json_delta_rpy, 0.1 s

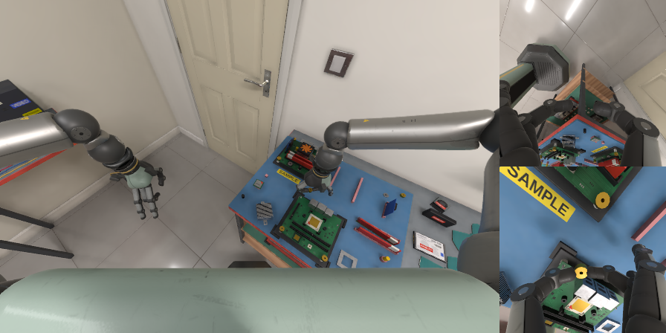R 453 -254 66, 2 -6 -100, 10 -99 6, 13, tips 0 -18 128, 23 80 145, 0 13 130, -23 78 145. L 419 333 136, -1 -18 -98, 100 1 -1, 27, tips 0 24 129, 23 -102 129, 0 -21 130, -23 -102 129. Base. Head 0 54. Camera 128 1 692, 58 0 -81, 0 -100 0

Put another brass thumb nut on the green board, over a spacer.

{"right": {"position": {"x": -4.8, "y": 9.6, "z": -2.5}, "rotation": {"roll": -0.2, "pitch": -0.1, "yaw": 0.8}, "grip": 0.00}}
